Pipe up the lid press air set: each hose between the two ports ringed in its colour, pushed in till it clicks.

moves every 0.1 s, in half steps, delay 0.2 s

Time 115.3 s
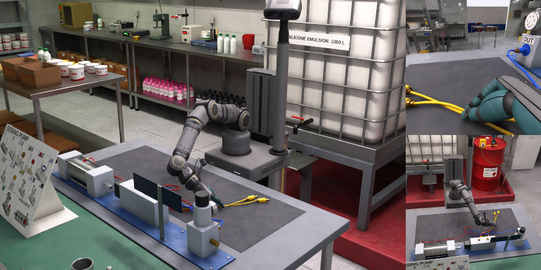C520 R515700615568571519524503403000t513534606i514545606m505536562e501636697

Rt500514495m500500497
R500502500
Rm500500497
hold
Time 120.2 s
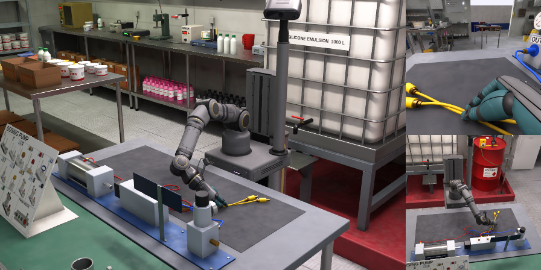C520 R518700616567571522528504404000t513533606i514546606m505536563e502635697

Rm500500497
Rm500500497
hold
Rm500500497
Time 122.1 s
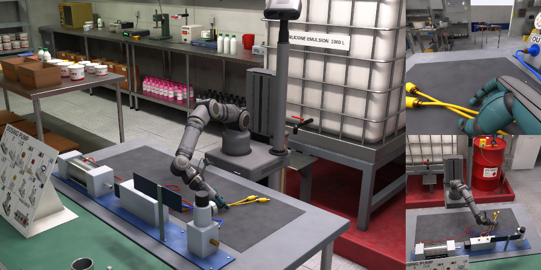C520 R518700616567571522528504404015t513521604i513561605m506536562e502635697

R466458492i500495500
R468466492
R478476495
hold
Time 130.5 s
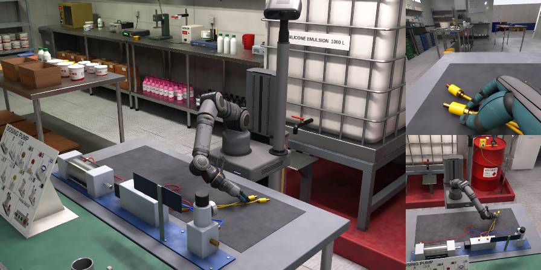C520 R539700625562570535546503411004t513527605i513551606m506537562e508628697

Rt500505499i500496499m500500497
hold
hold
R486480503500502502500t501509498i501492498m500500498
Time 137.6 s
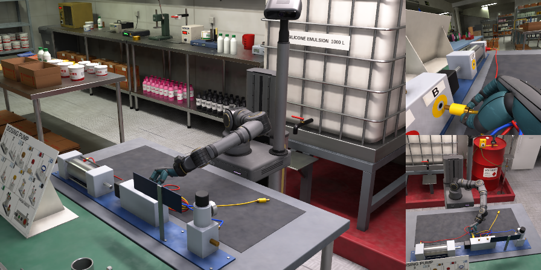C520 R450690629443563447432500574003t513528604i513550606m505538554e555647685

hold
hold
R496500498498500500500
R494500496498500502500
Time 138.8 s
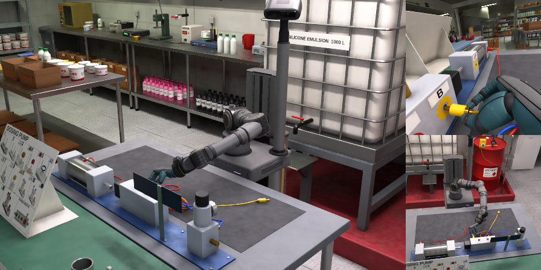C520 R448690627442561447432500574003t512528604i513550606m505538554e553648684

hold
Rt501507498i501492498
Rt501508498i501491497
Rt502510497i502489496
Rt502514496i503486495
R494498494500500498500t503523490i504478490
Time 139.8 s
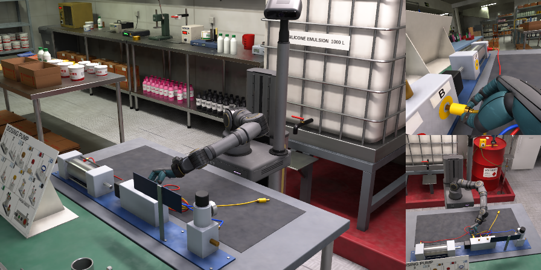C520 R448689627442562447433500574001t513530604i514550605m505538554e552649684

R489502479
R489502477500498500500
R487502475
hold
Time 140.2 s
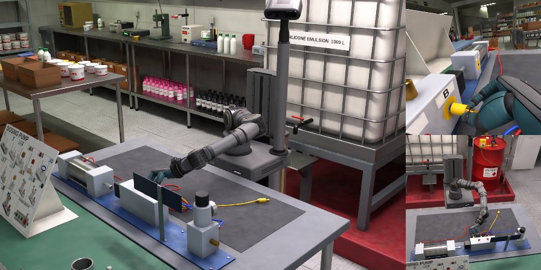C520 R447689625442562448433500574001t512530604i513550606m505538553e550649683

R487502479i507469483
R491502485
R495502492
R496502498
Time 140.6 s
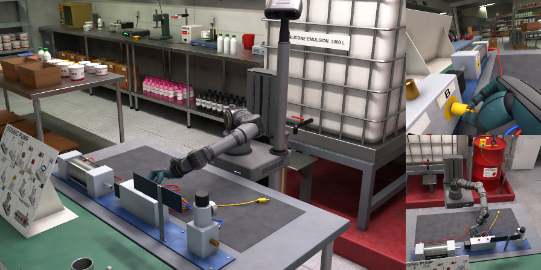C520 R447689625442563448434500575001t512531603i513551606m505538553e548650683

R496500502
R496500502
hold
hold
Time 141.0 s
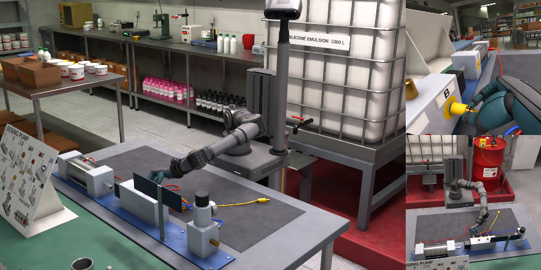C520 R447689625442562448433500574001t512531603i513551606m505538553e550649683

hold
R498500498500500500500
R500500496
R497500490
R493500484
R489500479500500500500
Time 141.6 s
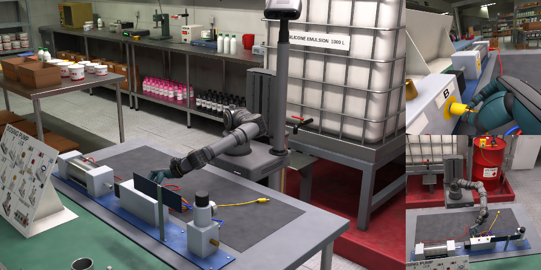C520 R447689625442562447433500574001t512531603i513550606m505538553e550649683

R488502473
hold
R487502475
hold
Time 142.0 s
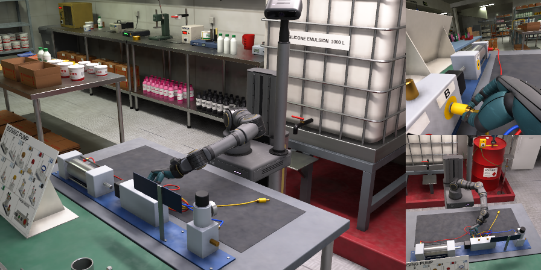C520 R447689625441563449434500575001t512531603i513551606m505538553e549650683

hold
hold
R497500490
R500500498
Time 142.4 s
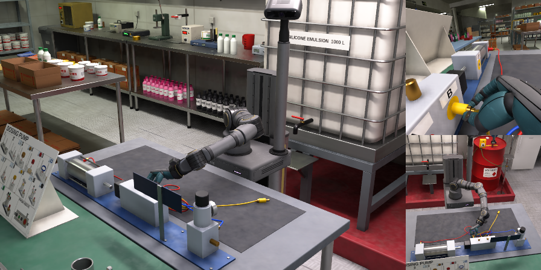C520 R446689624441563449434500575000t512532603i513552606m505538553e547650683

R502500502
R502500506
R502498506
hold
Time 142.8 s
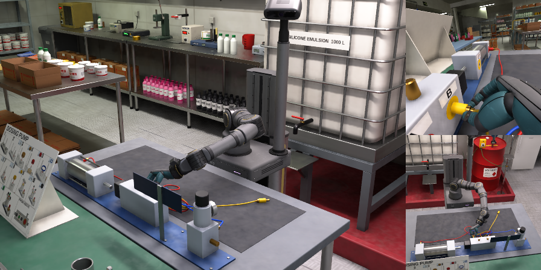C520 R446689624441562448434500575000t512532603i513552606m505538553e548650683

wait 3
R500498502t501515494i503483493
R500496502t499500500i500499500
R505482508t500499500i500501500
R515464517500498498500t500499500i500501500
R531446524500488498500t501499499i500501499
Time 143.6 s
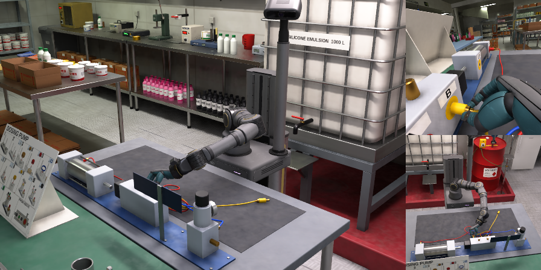C520 R446689624442562448433500574002t513530604i513552606m505538553e549649683

R544438529500476498500t500497500i499503500
R553446525500464498500t500493501i500505500m500500503
R555460519500456498500m500500504
R553476511502452498500t500495501m500499507
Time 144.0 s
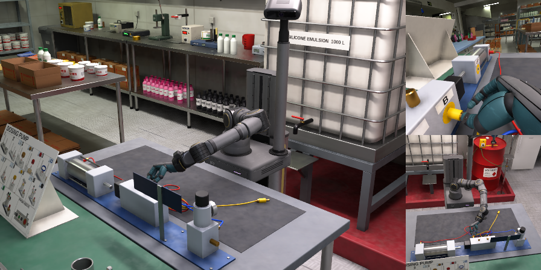C520 R450683627445563445430500571004t513529603i513554606m505538553e554643686

R554486507502450498500
R554492503502448498500m500501503
R556494501502448498500t500499500i500499500m500500502
R556496499502448498500m500500502
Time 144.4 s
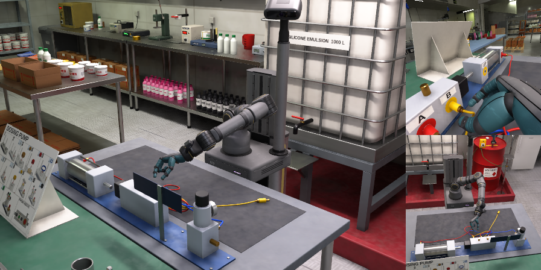C520 R460678629460563434415501552012t513523604i513558606m505537559e561630695

R554496497502448498500
R554498495502448498500
R554500495502448498500m500500501
R554500495502446498500
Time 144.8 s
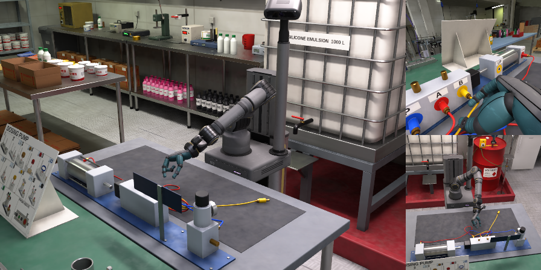C520 R469677628480565426404501526012t513522604i513557606m505537561e559617704

R554500495502446498500
R554498495502446498500
R555496493502448498500
R557494493500448500500
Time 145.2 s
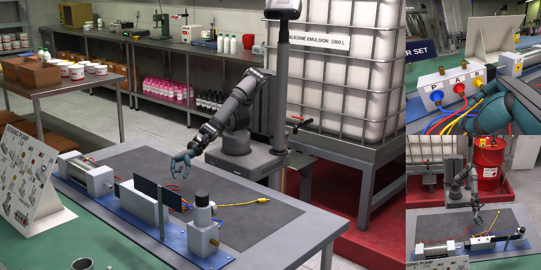C520 R478677628502566425400501499012t513522604i513557606m505537562e550607713

R557494491500448500500
R557494493500446500500e446484533
R557494491502446500500
R557496491502446500500
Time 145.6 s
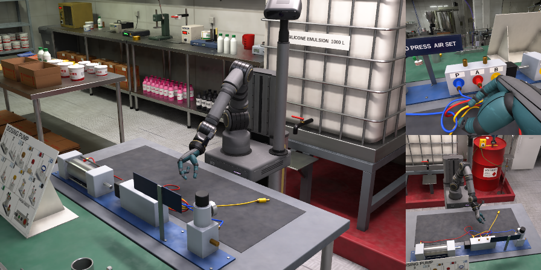C520 R488677627522567429404502471012t513522604i513557606m505537562e537601721

R557500491504448500500
R557502493504448500500
R557502493504448500500
R557502493504446500500
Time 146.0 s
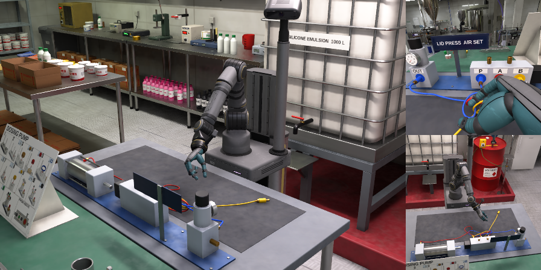C520 R497676625541567438416501446012t513522604i513557606m505537562e532600723

R557502493504446500500
R557502491504446500500
R557502491502448500500
R557502491502448500500
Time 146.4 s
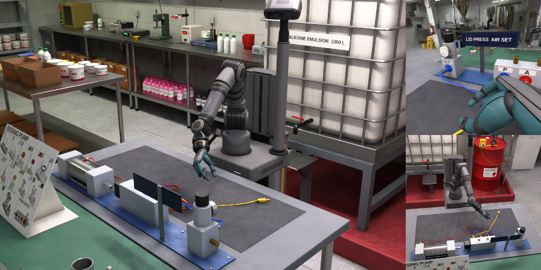C520 R507677624556568453434502425012t513522604i513557606m505537562e530601721

R559504492502448502500
R559506490502448502500
R559508490502448502500
R557510489500448500500
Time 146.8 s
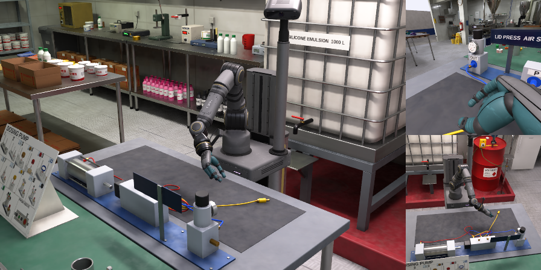C520 R516677623566569471458503409012t513522604i513557606m505537562e529603717

R557514489500448500500
R561522490500448500500
R565528490500450502500
R563534492500462502500
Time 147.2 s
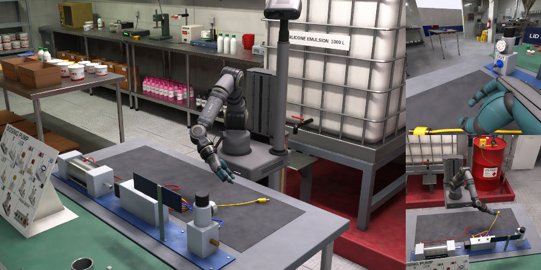C520 R526679622571570491484503401012t513522604i513557606m505537562e528607711

R557532493500476502500
R540524496500488500500
hold
hold
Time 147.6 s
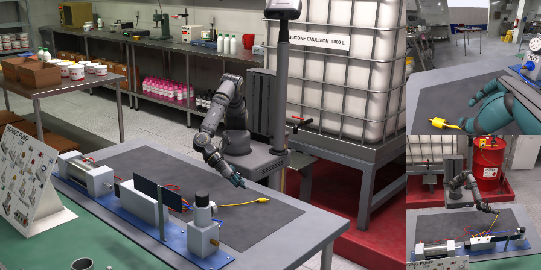C520 R535684621570571507507504400012t513522604i513557606m505537562e528612704

hold
hold
R510510503
R520522503500498500500
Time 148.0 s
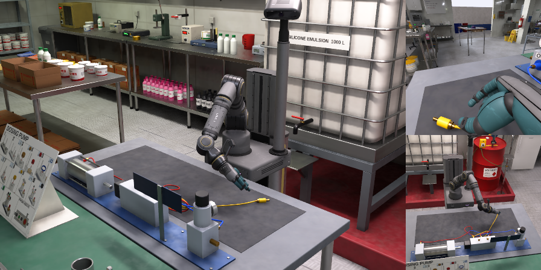C520 R538686621570571509509504400012t513522604i513557606m505537562e529612703

R534536504500496500500
R540546506500494500500t500501500i500499500
R542548507
R540548506500496500500t500502500i500497500
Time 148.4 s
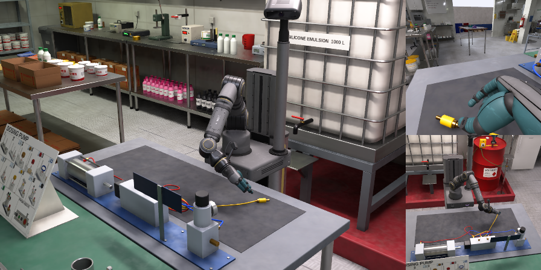C520 R542689621570571510510504401012t513522604i513557606m505537562e529613703

R530542504t500504499i500494498
R520538503500498500500t500501500i500498499
R510530503
R504524502
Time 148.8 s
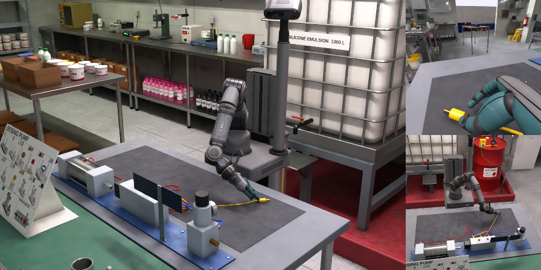C520 R548696622570571511512504401007t513524604i513553605m505537562e530615700

hold
R498508502e506506494
hold
hold
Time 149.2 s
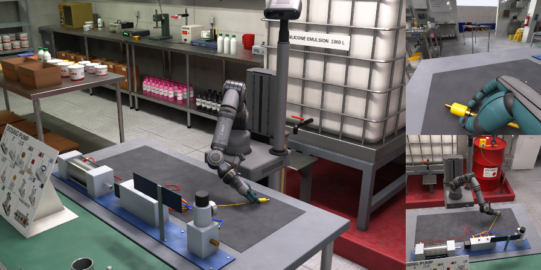C520 R549700622570571512513504401009t513524604i513554605m505537562e530617698

hold
Rt500502500i500500501
Rt500504500i500497501
Rt500504500
Rt500505500i500494500
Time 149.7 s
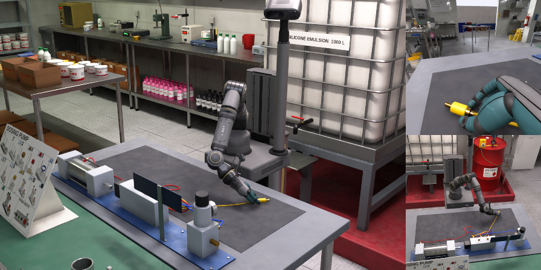C520 R549701622570571512513504401008t513524604i513554605m505537562e531617698

Rt500502500i500496499
Rt501506498i501492497m500500498
Rt501508497i502491496m500500497
Rt501506498i501495498
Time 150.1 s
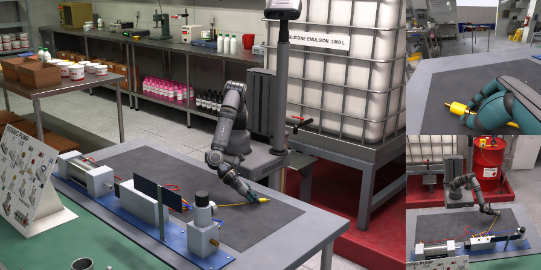C520 R549700622570571512513504401005t513527605i513552606m505537562e531617698

Rt500505499i500496500m500500497
hold
Ri500496499m500500498
Rt500506498
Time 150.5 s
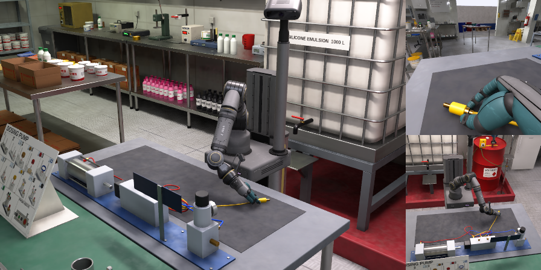C520 R549701622570571512513504401004t513527604i514550605m505537559e531617698

hold
hold
R498500500
R490492503t501507498i501494498m500500499
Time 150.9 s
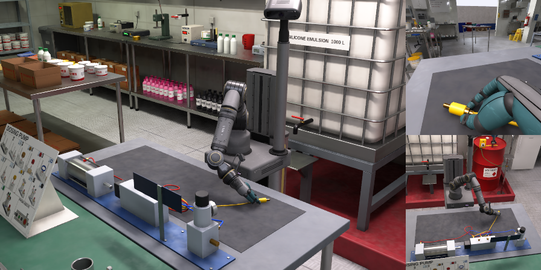C520 R549700622570571512513504401004t513527604i513550605m505537557e531617698

R473476510
R451454521498508502500m500500498
R432436534494518504500
R419432541492530505500
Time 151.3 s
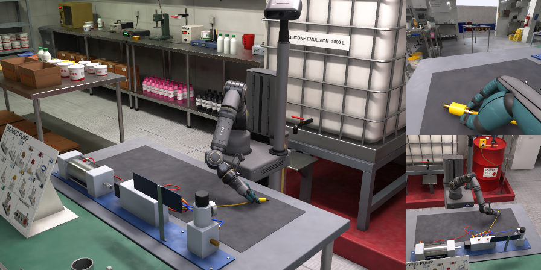C520 R548700622570571512513504401003t513527604i513550605m505537557e531617698

R417440543489540509500m500500499
R419454543487546511500
R421466543487548513500
R419476543489550513500
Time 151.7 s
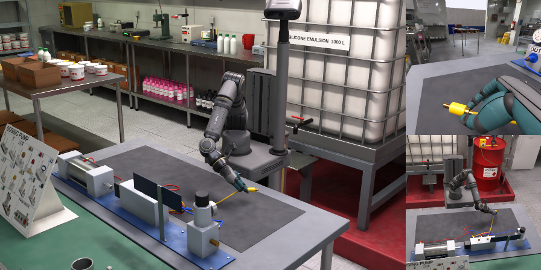C520 R537690627568573500500500400003t513527604i513550605m505537555e529609708

R419482543491550513500
R417488543493550514500
R419492541493550514500
R419494541495550514500
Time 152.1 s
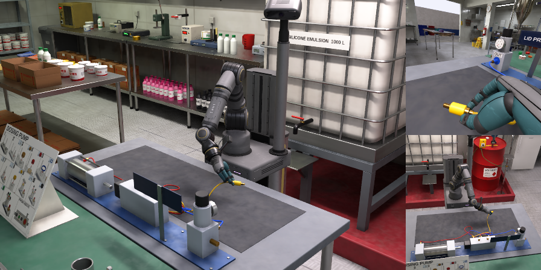C520 R524686633560577478474493404003t513527604i513550605m505537555e530602720

R419496541495552514500
R417496541497552514500
R417498543497552512500
R417498543499552510500
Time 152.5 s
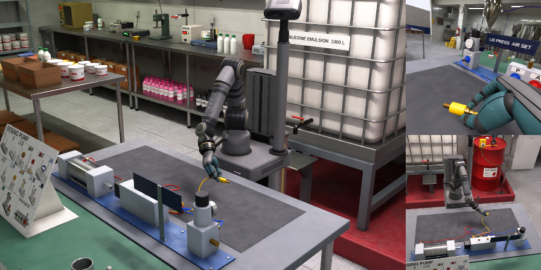C520 R511685639546580461450487415003t513527604i513550605m505537555e530598728

R417498541500552508500
R417496541502552506500t500508498i501493498
R415496541502554506500m500500499
R415496541502554504500t500507498i501494498
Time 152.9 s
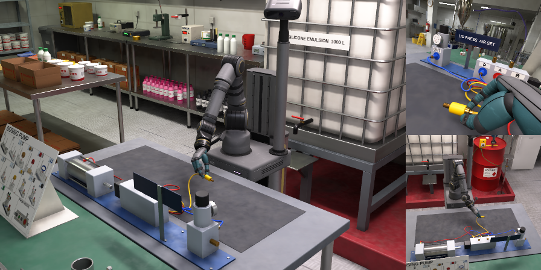C520 R498684645528581449429482432003t513527604i513550605m505537555e531597734

R415498541500554502500t501508498i501492498
R415498541500554500500t502510498i502490497
R415498539500554498500t501508498i501492497m500501499
R413498539500554498500t501506498i501493498
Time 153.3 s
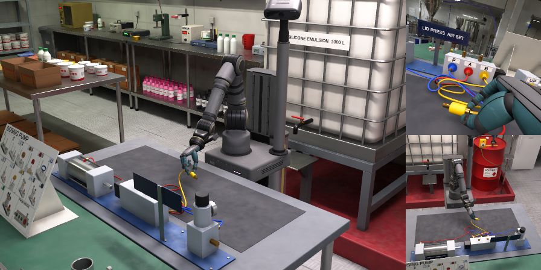C520 R485684651511582444413480454003t512528604i513550605m505537554e531597737

R413498539498554496500t501508497i501492497
R413500541496554496500t501507498i501493498
R415498539494554494500t501508498i501492498m500499500
R415498539494554494500t501507498i501494498
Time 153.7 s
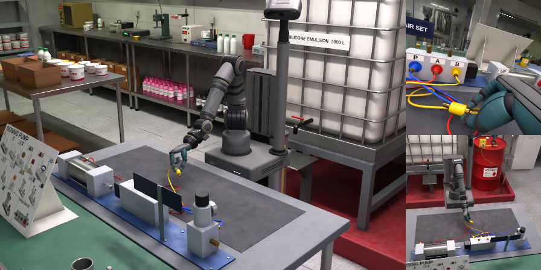C520 R471684656496582443404481480003t513528604i513550605m505538553e531597736

R416498537492552494500i501493498m500499501e500510460
R415498539490552493500
R416498537488552493500
R418498537488552493500
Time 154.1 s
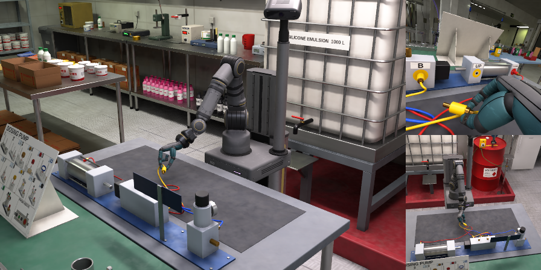C520 R458683663482580443402485509003t513528604i513550606m505537554e530598731

R418498537486552495500
R418498535486552495500
R418500533484552495500
R414502529484550497500
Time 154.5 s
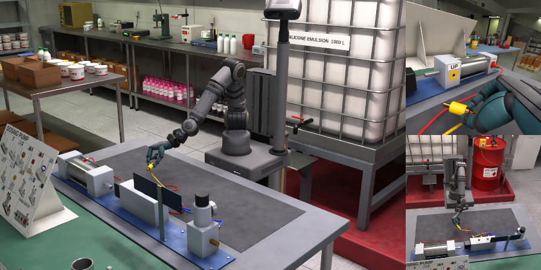C520 R445683668470578445407489536003t513528604i513550606m505537554e530600724

R410506523484550497500
R410514500484546499500
R414526469486538499500t500508498i501491497
R429536448490526499500t500509498i502490497m500501499
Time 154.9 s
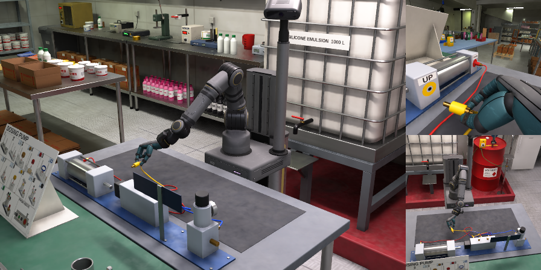C520 R431683673457574449420495560003t513528604i513550606m505537554e527604716

R450536441t500511497i502489496
R471528454t500512496i502488496
R486516473t501514495i502486495
hold
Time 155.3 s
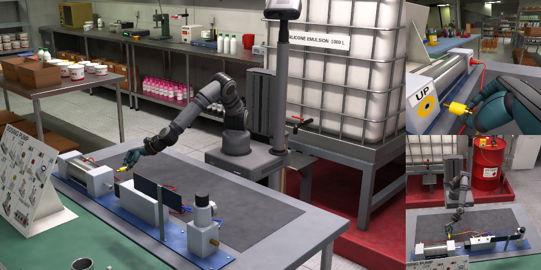C520 R419687667449572452432499573003t513528604i513550606m505538553e519613706

R498502496t501510497i502490496m500500499
Rt500506499i501493498
Rm500500501
Rt500506498
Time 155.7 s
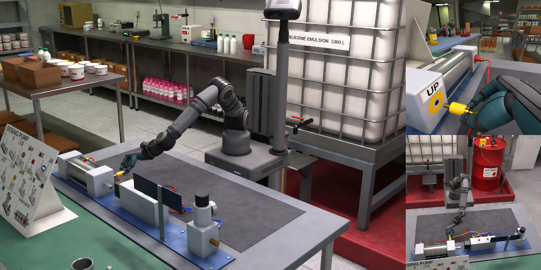C520 R418689664448571453432500573003t513529604i513550606m505538553e517616703

R496500498
R492500496498502502500
R489500491
R487498489
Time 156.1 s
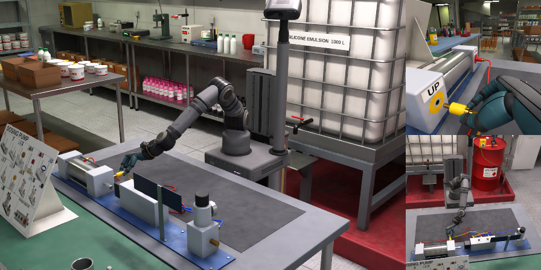C520 R418689664448571452432500573003t513528605i513550606m505538554e517616703

R487498489
R489498491
R491500491
R493500492
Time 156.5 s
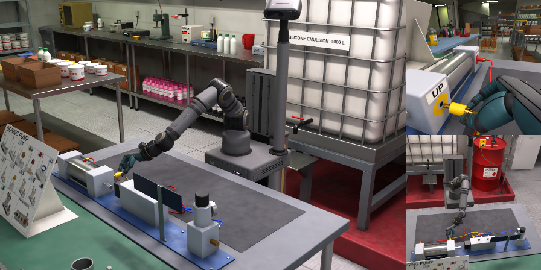C520 R416689662447570452433500574004t513528604i513550606m505538554e515617703

R492500494
hold
hold
Rt501507498
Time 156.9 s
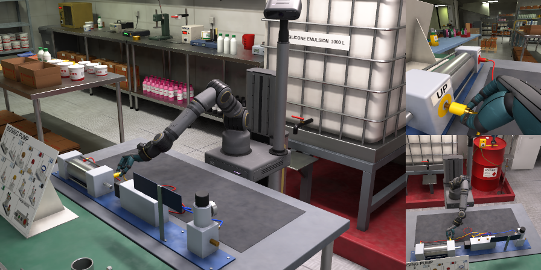C520 R415689661447570452433500574003t513528604i513550606m505538554e514618702

Rt501509498i501491497
Rt501510497i502489496m500500499
Rt501512497i502488496
R496500496t503519493i504481492
R493500490t504529486i506472485
